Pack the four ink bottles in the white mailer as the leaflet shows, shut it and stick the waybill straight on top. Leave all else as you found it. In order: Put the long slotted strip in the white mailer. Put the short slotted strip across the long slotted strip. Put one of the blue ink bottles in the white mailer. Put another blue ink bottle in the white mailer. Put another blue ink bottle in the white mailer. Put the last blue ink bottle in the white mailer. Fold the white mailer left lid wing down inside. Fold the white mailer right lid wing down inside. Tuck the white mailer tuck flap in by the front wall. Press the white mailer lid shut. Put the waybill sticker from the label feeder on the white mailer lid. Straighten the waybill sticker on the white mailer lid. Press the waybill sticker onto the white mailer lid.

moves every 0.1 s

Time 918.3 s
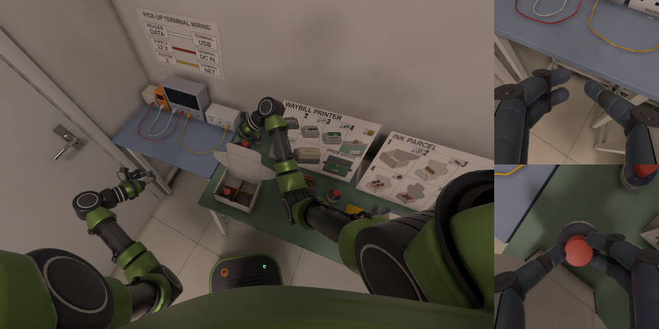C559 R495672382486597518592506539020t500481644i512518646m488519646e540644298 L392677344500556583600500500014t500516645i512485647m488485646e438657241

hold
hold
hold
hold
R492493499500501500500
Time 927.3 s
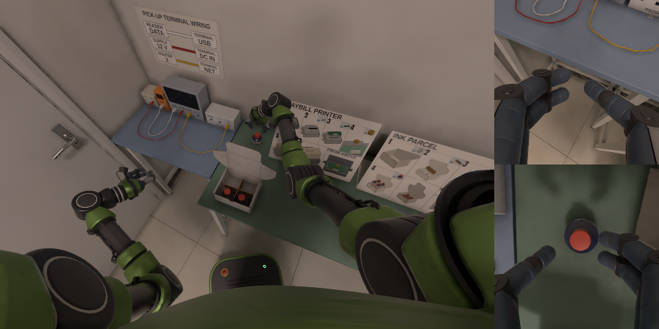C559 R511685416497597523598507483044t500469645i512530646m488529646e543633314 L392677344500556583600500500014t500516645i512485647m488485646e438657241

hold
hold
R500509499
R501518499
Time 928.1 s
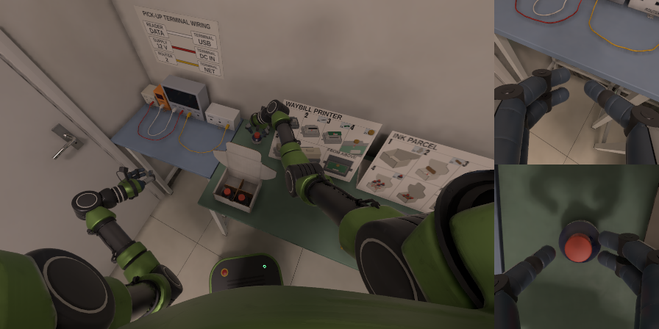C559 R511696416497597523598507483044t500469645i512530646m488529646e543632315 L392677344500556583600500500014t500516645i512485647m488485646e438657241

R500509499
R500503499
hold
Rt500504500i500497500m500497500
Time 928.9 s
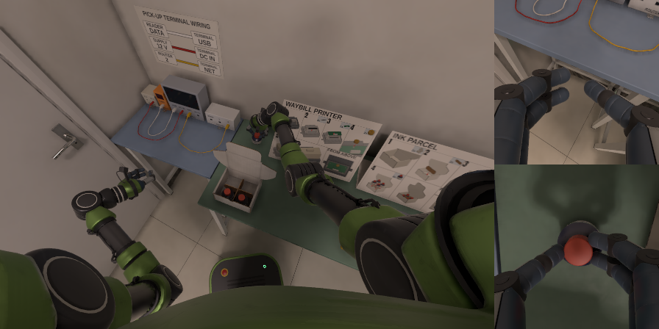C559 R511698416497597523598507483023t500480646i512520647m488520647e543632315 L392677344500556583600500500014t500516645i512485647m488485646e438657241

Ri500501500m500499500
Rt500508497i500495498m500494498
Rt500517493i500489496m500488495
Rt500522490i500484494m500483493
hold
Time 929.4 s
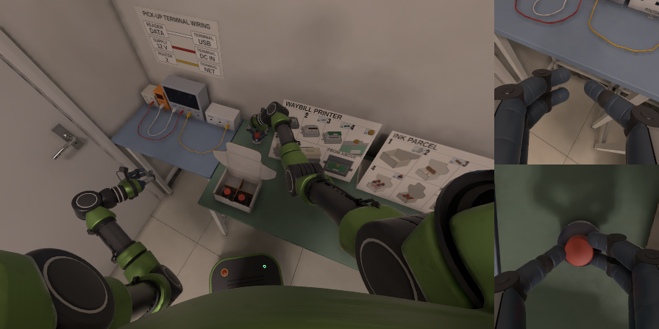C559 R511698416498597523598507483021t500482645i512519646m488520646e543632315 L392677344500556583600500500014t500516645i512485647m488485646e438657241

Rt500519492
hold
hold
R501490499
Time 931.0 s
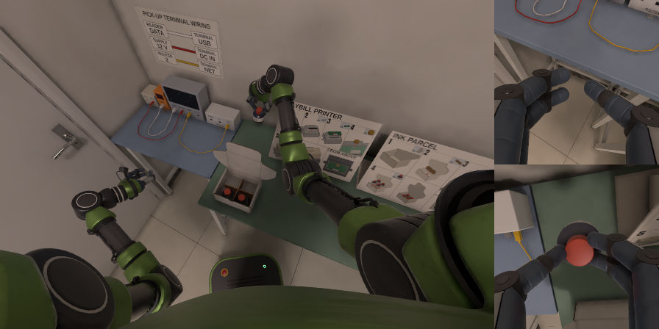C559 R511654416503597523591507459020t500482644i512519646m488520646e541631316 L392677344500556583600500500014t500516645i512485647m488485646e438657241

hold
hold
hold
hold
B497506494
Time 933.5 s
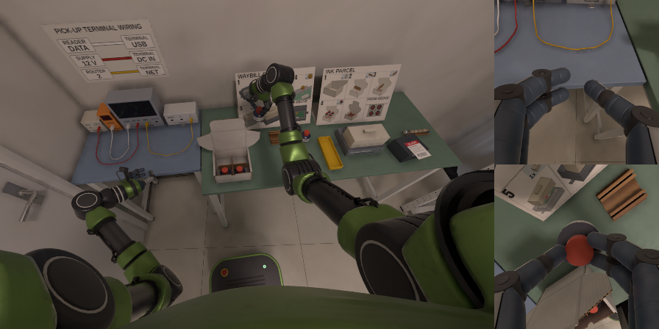C559 R511653416503597523591507458020t500482644i512519646m488519646e540631316 L392677344500556583600500500014t500516645i512485647m488485646e438657240

hold
hold
hold
hold
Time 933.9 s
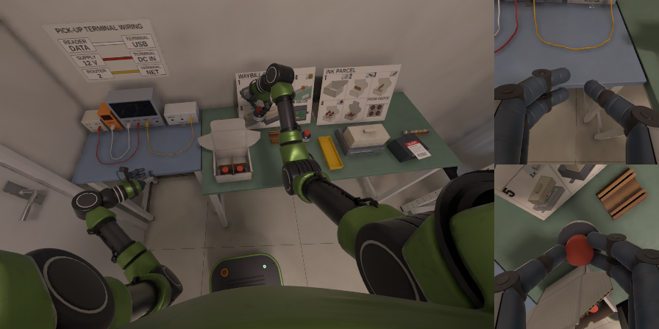C559 R511653416504597523591507458020t500482644i512519646m488519646e540631316 L392677344500556583600500500014t500516645i512485647m488485646e438657241

hold
hold
R504494490
R508489482
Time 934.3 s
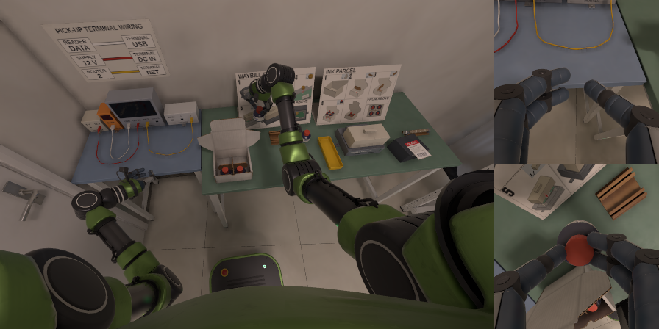C559 R512652415504597523591507458020t500482644i512519646m488519646e541631316 L392677344500556583600500500014t500516645i512485647m488485646e438657241

R514482471500501500500
R517478464
R519475455500502500500
R517474450501502500500
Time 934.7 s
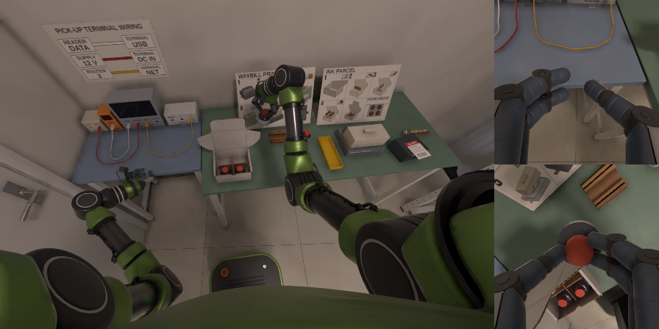C559 R517645402504597524590507457020t500482644i512519646m488519646e543637310 L392677344500556583600500500014t500516645i512485647m488485646e438657241

R509479444501502500500
R498487442501503500500
R482499445500504500500
R468509450501504500500
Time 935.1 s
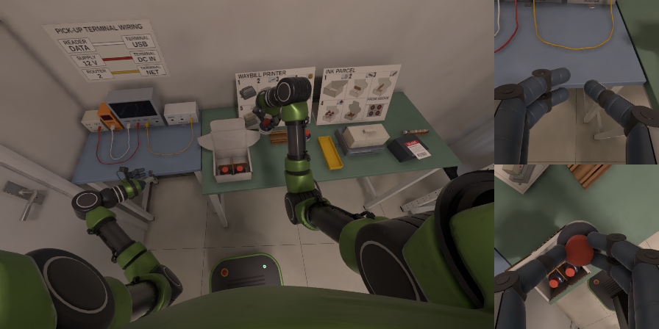C559 R516641383504597526588508454020t500482644i512519646m488519646e543644298 L392677344500556583600500500014t500516645i512485647m488485646e438657241

R459518456501504500500
R455522462501504501500
R453526471501504501500
R452530481501503501500
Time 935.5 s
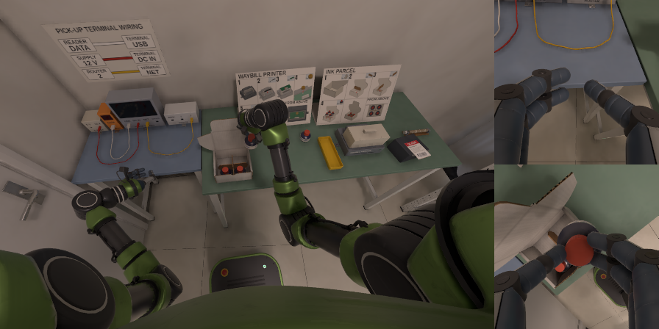C559 R500649371505596527586510449020t500482644i512519646m488519646e539650285 L392677344500556583600500500014t500516645i512485647m488485646e438657241

R452534494501503500500
R452536503
R454536511
R457535515501501501500
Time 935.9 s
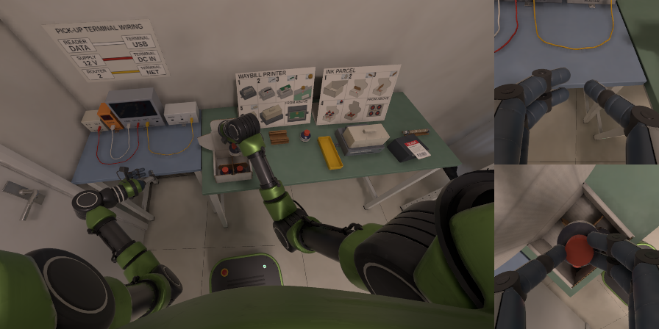C559 R483663372507596527585509447020t500482644i512519646m488519646e535650282 L392677344500556583600500500014t500516645i512485647m488485646e438657241

R462531516
R468527514501501501500
R476519511
R483514508t500517494
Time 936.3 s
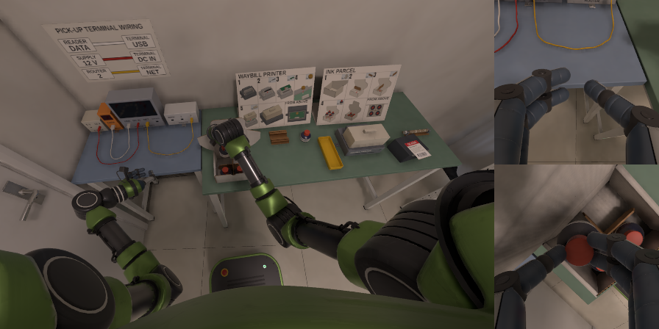C559 R472672377507596528584510447020t500482644i512519646m488519646e530648284 L392677344500556583600500500014t500516645i512485647m488485646e439657241

R491507504501500501500
hold
R501499500
hold
hold
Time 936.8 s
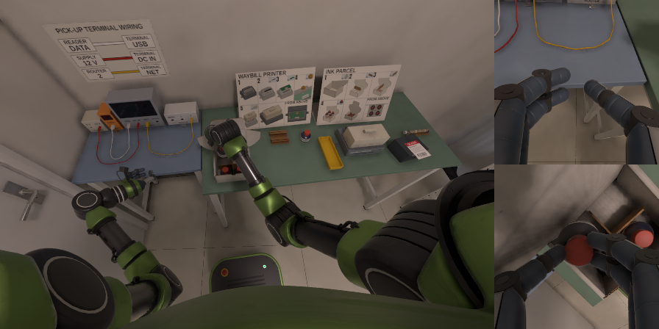C559 R470673378506596528584511447020t500481645i512518646m488519646e529648285 L392677344500556583600500500014t500516645i512485647m488485646e438657241

hold
R500509498500501499500
R500519498499502498500
R500528497499502498500
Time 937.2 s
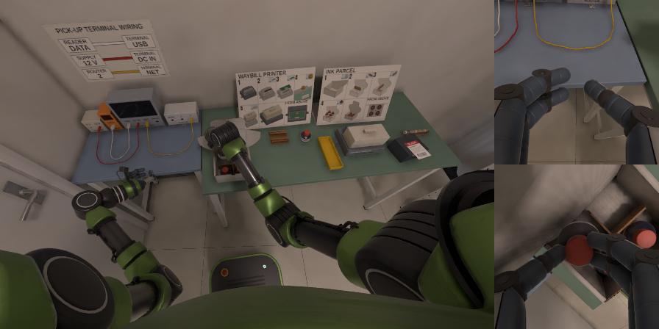C559 R470678378508596527583509445020t500481645i512518646m488519646e529648285 L392677344500556583600500500014t500516645i512485647m488485646e438657241

R501531499499502499500
R501532499
R501532499
R501528499
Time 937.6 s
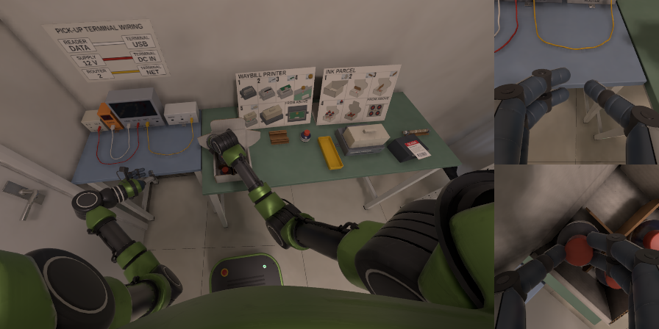C559 R470690377509596526583508444020t500481645i512518646m488519646e530648284 L392677344500556583600500500014t500516645i512485647m488485646e438657241

R501523499
R501517499
R501514499t500514495i500488496m500487495
R501508499t500505499i500496499m500495499
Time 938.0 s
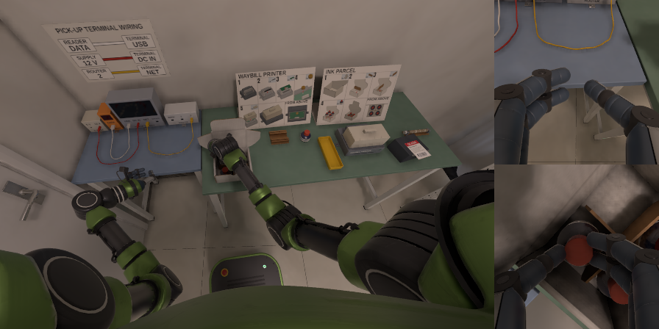C559 R469696378509596527583508444021t500481645i512519646m488519646e530649283 L392677344500556583600500500014t500516645i512485647m488485646e438657241

Rt500499500i500501500m500501500
Rt500498500i500502500m500502500
Rt500497500i500503500m500503500
hold
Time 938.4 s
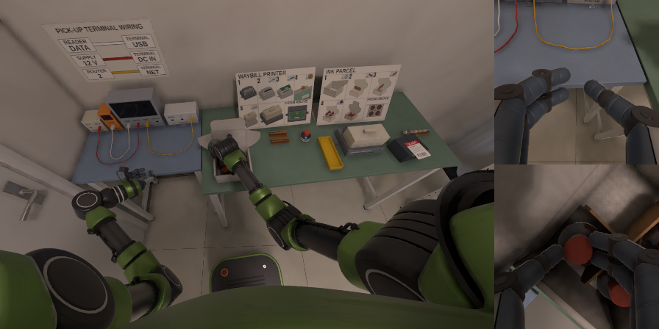C559 R469697378509596527583508444027t500478645i512521646m488522646e530649283 L392677344500556583600500500014t500516645i512485647m488485646e438657241

Rm500501500
Rt500499500
Rt500498500i500501500m500501500
hold
Ri500501500
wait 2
R501490499
R501479499
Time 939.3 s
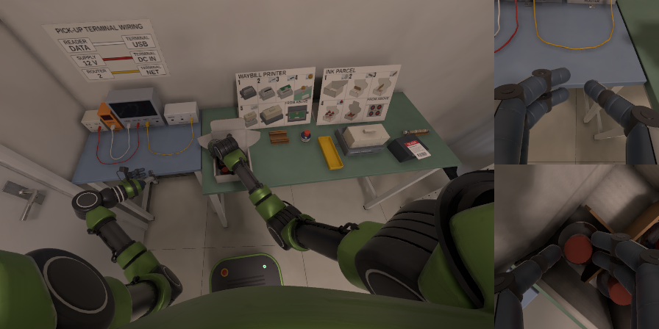C559 R469695378509596527583508444031t500475645i512523646m488524647e530649283 L392677344500556583600500500014t500516645i512485647m488485646e438657241

R501468499
R504463498501500500500t500496500i500505500m500504500
R517464495506500501500t500494500i500507500m500506500
R533470491512501502500t500494500m500506500
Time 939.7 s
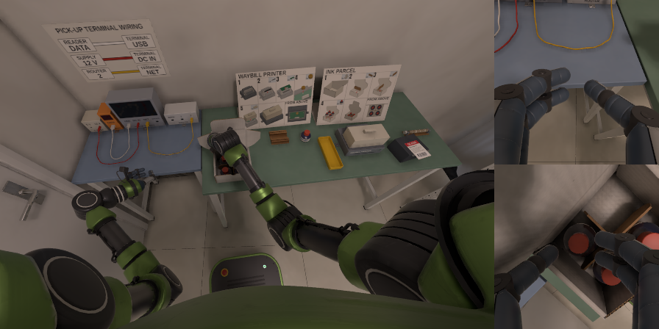C559 R472683377508595530583511445040t500471646i512528646m488527647e531649282 L392677344500556583600500500014t500516645i512485647m488485646e439657241

R548481488518501504500
R556489487521501505500
R562494487522502505500
R566496489522502505500
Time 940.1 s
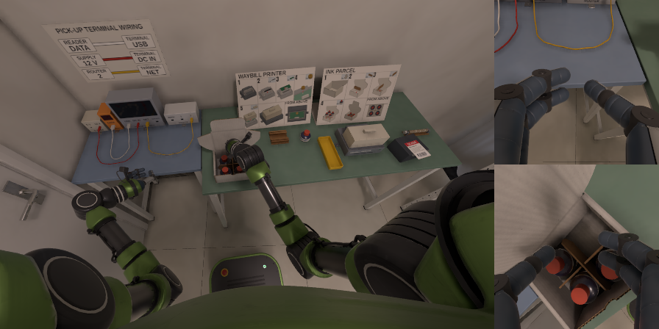C559 R491678374503585553580529448044t500469646i512530646m488530647e545656265 L392677344500556583600500500014t500516645i512485647m488485646e438657241

R568497494520502504500
R569499498518502504500
R569499504514502503500
R568500510510502503500
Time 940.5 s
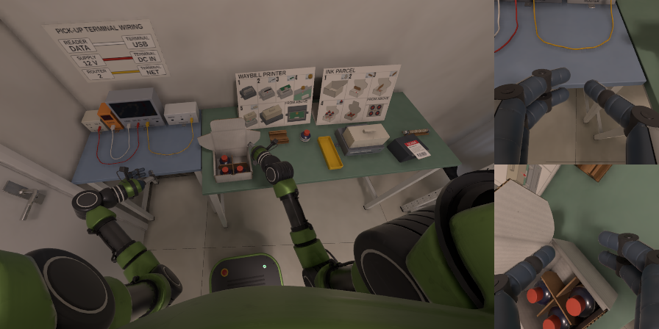C559 R515678374500573568578543454045t500469646i512530646m488530647e554657247 L392677345500556583600500500014t500516645i512485647m488485646e438657242

R566501517505502502500
R564503523501502501500
R562503529496502500500
R559503533492502499500
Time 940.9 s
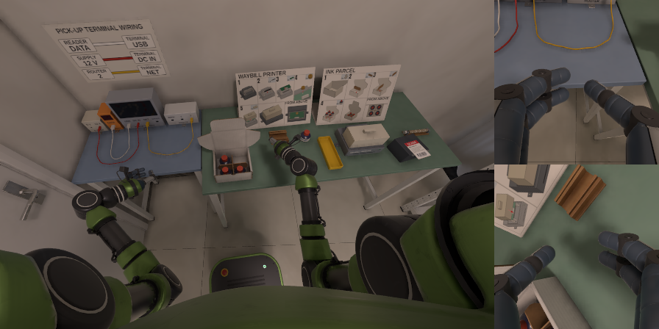C559 R538679383500573568576544453045t500469646i512530646m488530647e553657249 L392677345500556583600500500014t500516645i512485647m488485646e438657242

R556504537488502498500
R554505540486502497500
R552505544483502497500
R550505546481502497500
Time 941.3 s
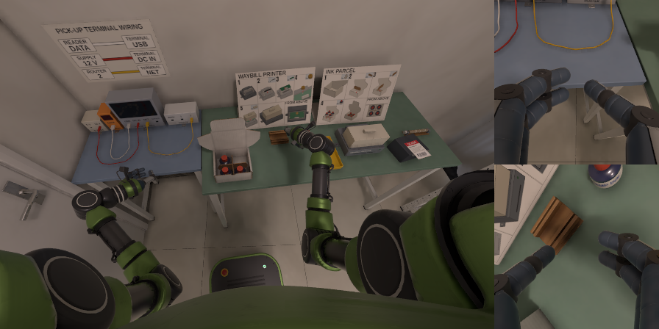C559 R556681398503584554576533444045t500469646i512530646m488530647e555655270 L392677344500556583600500500014t500516645i512485647m488485646e438657241

R548505548480502497500
R546505547479502496500
R541505543481502496500
R535503537483501497500
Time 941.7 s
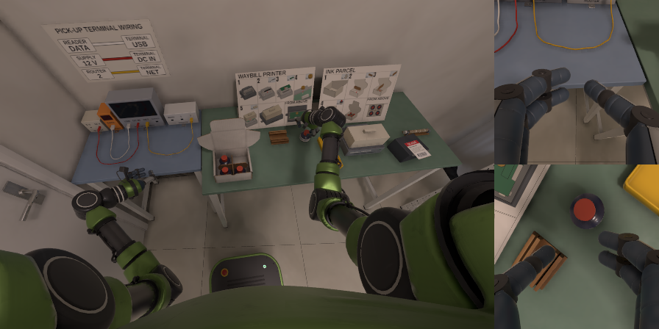C559 R572684414508594532576515437045t500469646i512530646m488530647e562644298 L392677344500556583600500500014t500516645i512485647m488485646e438657241

R526502528487501498500
R518500519491501498500
R510500510495500499500
R504499503498500499500
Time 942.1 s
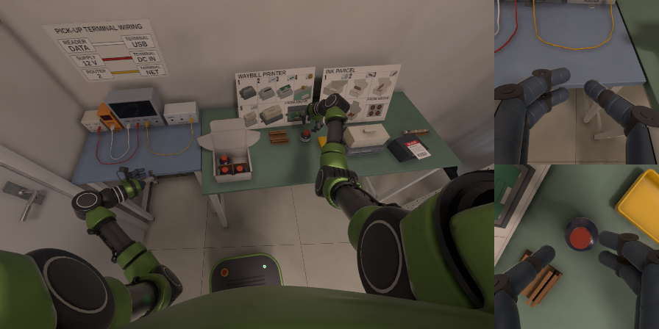C559 R578685421510597521576506435045t500469646i512530646m488530647e566634312 L392677344500556583600500500014t500516645i512485647m488485646e438657241

R501499500
hold
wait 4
R499499499
hold
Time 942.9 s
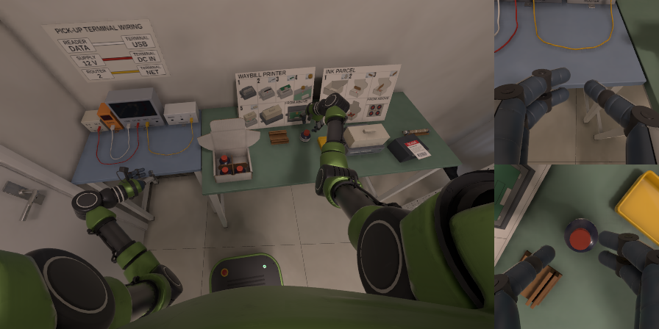C559 R578685421510597521576506435045t500469646i512530646m488530647e566633313 L392677344500556583600500500014t500516645i512485647m488485646e438657241

hold
hold
R500509499
R501519499
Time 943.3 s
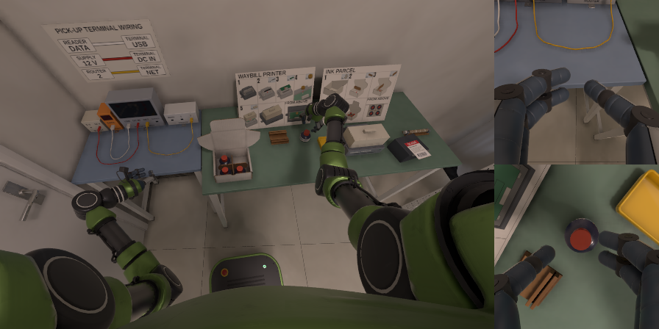C559 R578687421510597521576506435045t500469646i512530646m488530647e566633313 L392677344500556583600500500014t500516645i512485647m488485646e438657241

R501526499
R501526500
R500521500
R500516499
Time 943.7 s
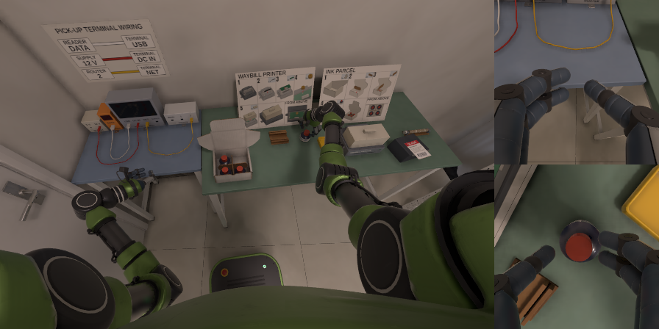C559 R578696421510597521576506435045t500469646i512530646m488530647e567632314 L392677344500556583600500500014t500516645i512485647m488485646e438657241

R500509498
hold
hold
R500499499t500504500i500496500m500496500
Rt500512500i500488500m500488500
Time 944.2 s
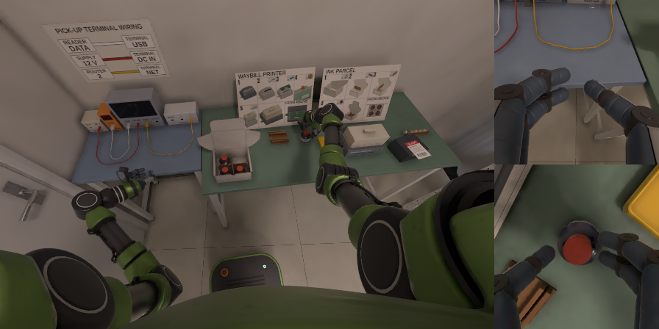C559 R578698421510597521576506435043t500469646i512530646m488530647e567632314 L392677344500556583600500500014t500516645i512485647m488485646e438657241

Rt500512500m500488500
Rt500512500i500488500m500488500
Rt500504499i500498499m500497499
Rt500510496i500494498m500493497
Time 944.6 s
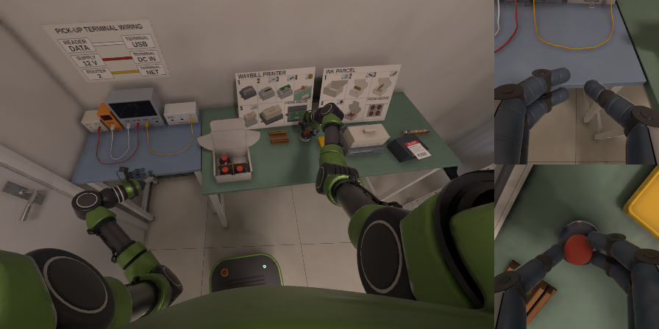C559 R579697421510597521576506435023t500480646i512519647m488520647e567632314 L392677344500556583600500500014t500516645i512485647m488485646e438657241

Rt500517492i500488495m500487494
Rt500520491i500485495m500484494
Ri500484494m500483494
hold
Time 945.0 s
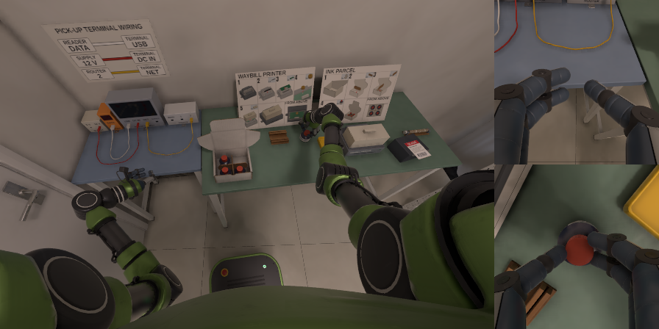C559 R578698421510597521576506435020t500482644i512519646m488519646e567632314 L392677344500556583600500500014t500516645i512485647m488485646e438657241

Ri500484494
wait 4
R500498499
hold
hold
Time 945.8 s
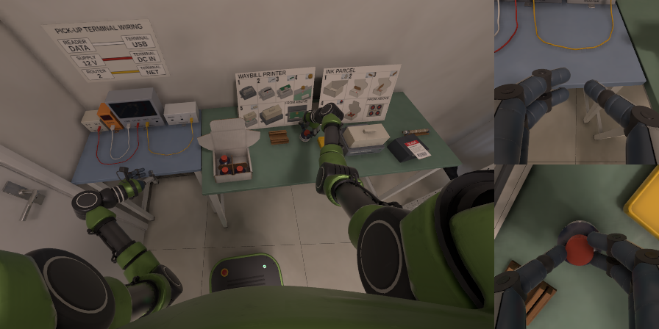C559 R579698421510597521576506435020t500482644i512519646m488519646e567632314 L392677344500556583600500500014t500516645i512485647m488485646e438657241

R500489499
R500479498
R500468498
R498463497
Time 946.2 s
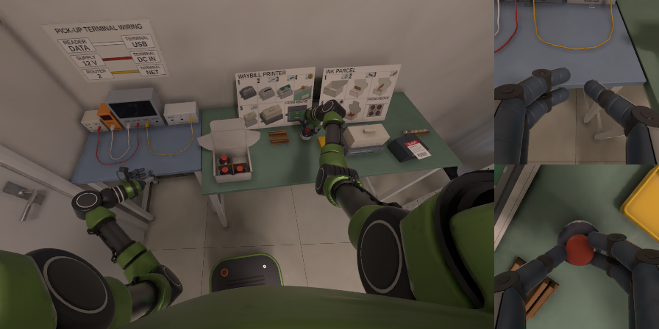C559 R579692421510597521576506435020t500482644i512519646m488519646e566633313 L392677344500556583600500500014t500516645i512485647m488485646e438657241

R489460490
R478462481500499500500
R465472469
R457482462500499500500
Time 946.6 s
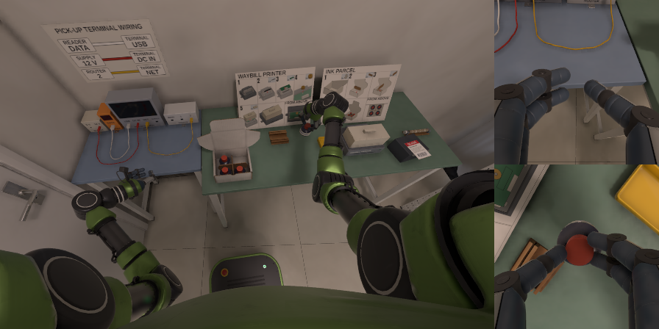C559 R572679416510597522576506436020t500482644i512519646m488519646e563638308 L392677344500556583600500500014t500516645i512485647m488485646e438657241

R451489458500499500500
R450491458501498499500
R449492458
R450492459
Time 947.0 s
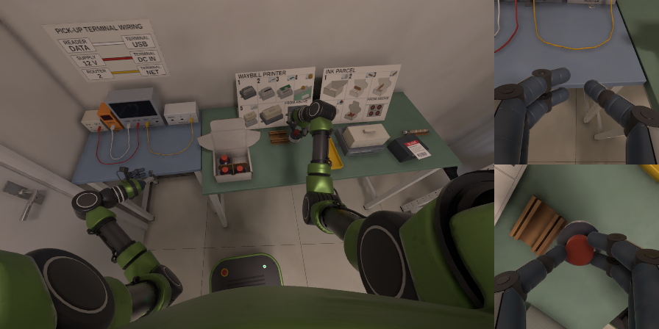C559 R555676401511597523577506437020t500482644i512519646m488519646e556647294 L392677344500556583600500500014t500516645i512485647m488485646e438657241

R449492459500499500500
R449492460500498500500
R448493461
R447493463501498500500
